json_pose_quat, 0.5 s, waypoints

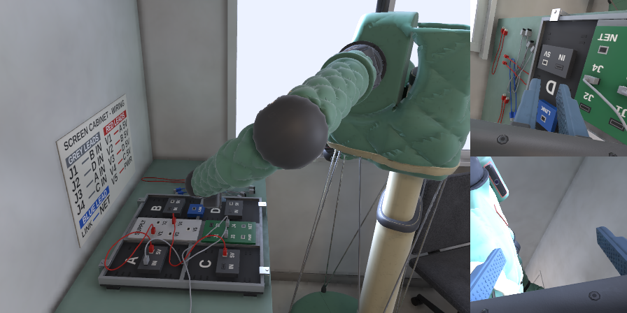R 244 -188 1178, 20 47 86, 98 -15 -14, 110. L 417 403 1054, 10 -78 -62, -30 57 -76, 21. Base. Camera -108 1272 1664, 44 -80 -41, -88 -48 1
{"right": {"position": [0.244, -0.188, 1.178], "rotation": [0.643, -0.238, -0.114, -0.719], "gripper": 0.110}, "left": {"position": [0.417, 0.403, 1.054], "rotation": [0.021, 0.160, -0.886, 0.435], "gripper": 0.021}, "base": [0.000, 0.000, 0.000]}

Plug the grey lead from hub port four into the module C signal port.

{"right": {"rotation": [0.643, -0.238, -0.113, -0.719]}, "left": {"position": [0.406, 0.469, 1.061], "rotation": [-0.155, 0.452, -0.757, 0.445], "gripper": 0.056}}
